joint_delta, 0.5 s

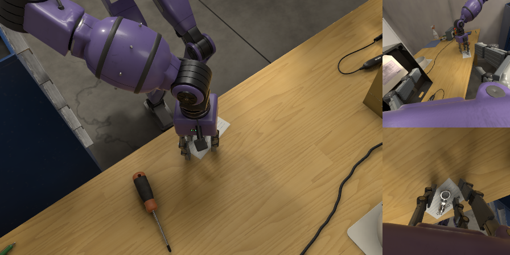R joints 129 71 -111 91 -76 64 82, 652 -234 25, 0 -1 -100, -65 -76 1, 50. L joints 36 51 40 119 111 -76 140, 536 254 285, 48 -85 -20, -88 -47 -11, 128. Torso joints 299. Camera 1051 -440 841, -47 22 -85, 57 82 -10

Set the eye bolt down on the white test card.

R591528461609400517622530 L500500500500500500501500
